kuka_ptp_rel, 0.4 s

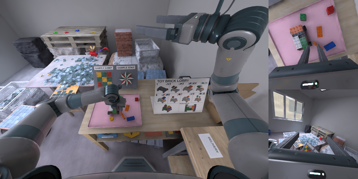R joints 65 30 -19 138 -120 77 28, 552 -61 630, 64 76 -7, 77 -64 9, 128. L joints 54 33 -73 125 -127 102 72, 494 120 96, 17 0 -98, -16 -99 -2, 32. Torso joints 808. Head 0 47. Camera 135 0 712, 68 0 -73, 0 -100 0

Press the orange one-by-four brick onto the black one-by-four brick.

L: PTP_REL {A1 5.90, A2 -4.54, A3 -11.73, A4 -0.14, A5 -2.55, A6 2.23, A7 36.39}
